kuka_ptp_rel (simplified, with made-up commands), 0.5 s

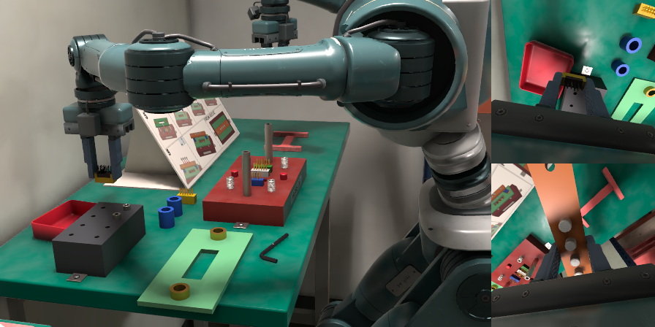R joints 89 79 -69 125 102 -106 -104, 333 -329 199, 0 0 -100, -47 -88 0, 40. L joints 92 27 -93 76 -88 89 -41, 546 142 104, -1 1 -100, -100 -1 1, 35. Torso joints 338. Base. Camera 38 1051 456, 25 -91 -32, -97 -25 -3

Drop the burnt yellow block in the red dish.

R: GRIP(29.8)
L: PTP_REL {A1 -1.83, A2 -3.38, A3 -0.19, A4 -15.65, A5 -0.60, A6 -1.27, A7 -12.22}
L: GRIP(0.0)
